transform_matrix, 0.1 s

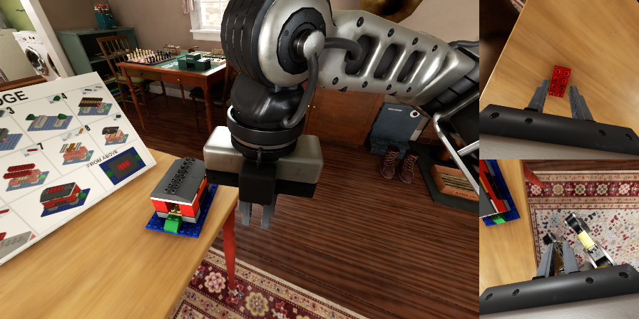R 274 -91 182, 0 1 -100, -46 -89 0, 15. L 120 758 34, 0 0 -100, 96 -27 0, 38. Base. Camera 123 -24 408, 76 -22 -62, -28 -96 0
right matrix: 0.887 -0.461 -0.005 0.274 -0.461 -0.887 0.006 -0.091 -0.007 -0.003 -1.000 0.182; gripper: 0.015
left matrix: 0.272 0.962 -0.003 0.120 0.962 -0.272 0.002 0.758 0.001 -0.004 -1.000 0.034; gripper: 0.038
base: 0.000 0.000 0.000

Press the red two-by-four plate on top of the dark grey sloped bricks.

right matrix: 0.887 -0.462 -0.006 0.274 -0.462 -0.887 0.006 -0.091 -0.008 -0.002 -1.000 0.182
left matrix: 0.276 0.961 -0.004 0.121 0.961 -0.276 0.002 0.758 0.001 -0.004 -1.000 0.027
